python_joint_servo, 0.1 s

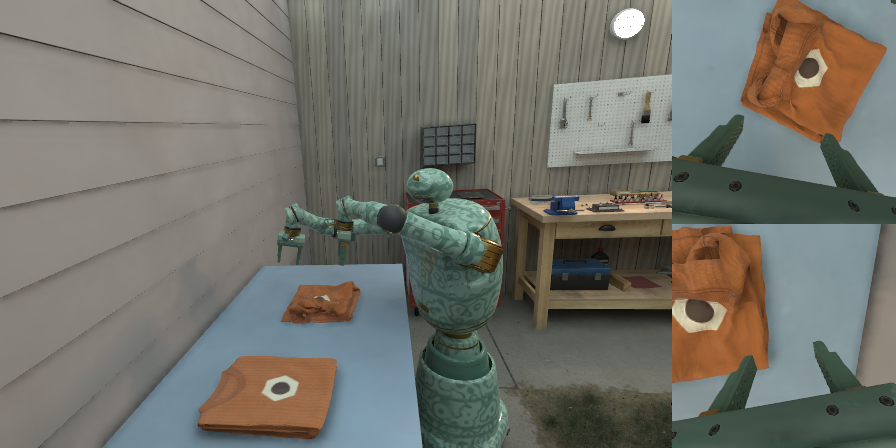R joints 91 42 -52 83 121 -145 15, 617 -337 198, 20 -11 -97, 93 -30 23, 68. L joints 131 -15 -95 74 141 -99 100, 436 -167 229, 16 -6 -99, -31 -95 1, 91. Torso joints 228. Base. Camera 887 1089 723, -32 -91 -25, -93 35 -7
right.servo_j([1.587, 0.738, -0.904, 1.450, 2.110, -2.530, 0.254])
right.gripper.move(0.068)
left.servo_j([2.290, -0.267, -1.666, 1.289, 2.458, -1.722, 1.747])
left.gripper.move(0.091)
torso.move(0.228)
base.move(0.000, 0.000, 0.000)

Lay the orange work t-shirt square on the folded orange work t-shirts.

right.servo_j([1.578, 0.726, -0.919, 1.448, 2.110, -2.515, 0.281])
right.gripper.move(0.064)
left.servo_j([2.293, -0.272, -1.707, 1.291, 2.469, -1.687, 1.854])
left.gripper.move(0.087)
